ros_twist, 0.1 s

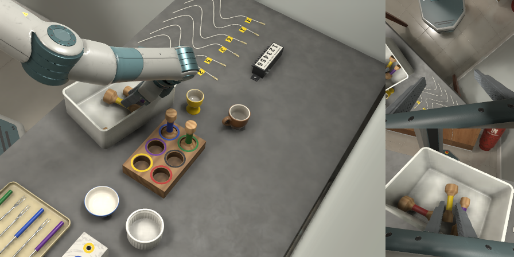R 566 -384 58, -37 42 -83, 75 66 0, 29. L 585 6 321, 0 0 -100, 0 100 0, 128. Camera 271 -1283 1182, 30 53 -80, 92 -38 9

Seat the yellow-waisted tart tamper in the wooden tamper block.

right_twist: {linear: {x: -0.034, y: 0.037, z: -0.077}, angular: {x: 0.00, y: 0.00, z: 0.00}}
right_gripper: {position: 0.029}
left_twist: {linear: {x: 0.000, y: 0.000, z: 0.000}, angular: {x: 0.00, y: 0.00, z: 0.00}}
left_gripper: {position: 0.128}
